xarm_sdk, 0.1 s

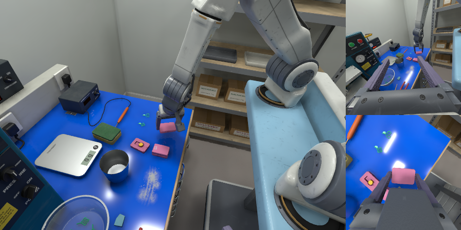R 631 -101 820, 14 -27 -95, -89 -45 0, 65. L 494 327 1081, 57 -79 -23, -82 -55 -13, 80. Camera 533 380 1344, 12 -72 -69, -97 -23 7
right.set_servo_cartesian([630.7, -101.2, 819.6, -179.9, -17.5, -63.0])
right.set_gripper_position(692)
left.set_servo_cartesian([494.2, 327.2, 1081.3, -150.4, -74.8, -84.7])
left.set_gripper_position(850)

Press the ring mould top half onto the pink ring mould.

right.set_servo_cartesian([637.5, -94.6, 824.0, -179.4, -16.7, -51.2])
right.set_gripper_position(585)
left.set_servo_cartesian([494.1, 327.2, 1081.4, -150.4, -74.8, -84.7])
